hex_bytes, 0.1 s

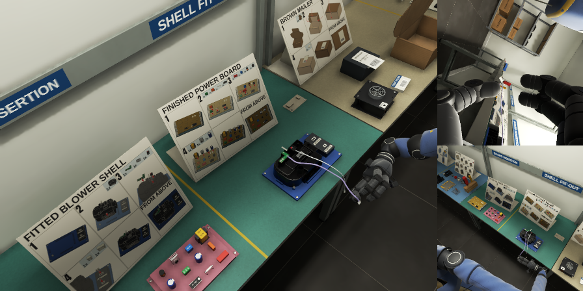R 402 1005 559, -63 2 -77, 30 -91 -27, 27, tips 0 -26 159, 15 24 160, -15 24 160. Base. Camera 1804, -6 78 63, 100 7 0

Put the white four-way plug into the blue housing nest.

800800800800800800D0F800800800800800800800800800800800800
